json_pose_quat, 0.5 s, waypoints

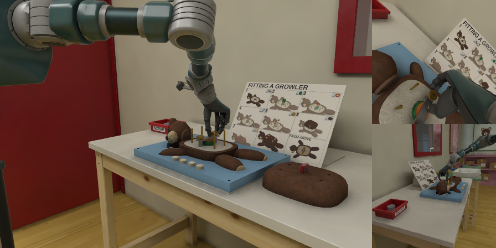R 531 -370 69, -2 0 -100, 98 -19 -2, 34, tips 16 22 124, 24 71 125, 7 71 125, -10 40 64, -22 40 59. Base. Camera -390 -808 308, 84 51 -20, 51 -86 -2
{"arm": {"position": [0.531, -0.370, 0.069], "rotation": [0.007, -0.770, -0.638, 0.010], "gripper": 0.034, "thumb": [0.016, 0.022, 0.124], "index": [0.024, 0.071, 0.125], "middle": [0.007, 0.071, 0.125], "ring": [-0.010, 0.040, 0.064], "little": [-0.022, 0.040, 0.059]}, "base": [0.000, 0.000, 0.000]}

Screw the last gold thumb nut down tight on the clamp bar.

{"arm": {"position": [0.532, -0.371, 0.068], "rotation": [0.007, -0.568, -0.823, 0.004], "gripper": 0.035, "thumb": [0.015, 0.021, 0.124], "ring": [-0.010, 0.040, 0.066], "little": [-0.021, 0.039, 0.060]}, "base": [0.000, 0.000, -0.001]}
